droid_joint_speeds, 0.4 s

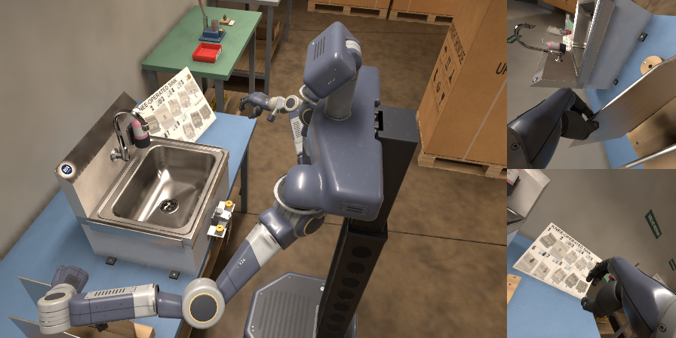R joints 12 -2 54 118 51 -63 -45, 377 -482 999, 53 -20 -82, 77 -28 57, 30, tips 15 24 124, 24 69 125, 7 69 125, -10 40 66, -21 39 59. L joints 48 71 -51 33 97 -80 -128, 649 417 989, 59 -1 -81, -1 100 -3, 0, tips 15 -39 124, 17 -50 125, 6 -45 63, -10 -42 56, -22 -42 51. Torso joints 628. Base. Camera 72 800 1927, 15 -71 -69, -97 -22 2

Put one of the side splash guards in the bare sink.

[0.00, 0.00, 0.00, 0.00, 0.00, 0.00, 0.00, 0.68, 0.000, 0.000, 0.000, 0.000, 0.000, 0.000, 0.000, 0.000, 0.000, 0.000, 0.000, 0.000, 0.000, 0.000, 0.000, 0.31, -0.11, 0.12, 0.67, 0.04, -0.12, 0.44, 1.00, 0.000, 0.000, 0.000, 0.000, 0.000, 0.000, 0.000, 0.000, 0.000, 0.000, 0.000, 0.000, 0.000, 0.000, 0.000, 0.000, 0.000, 0.000, 0.000]
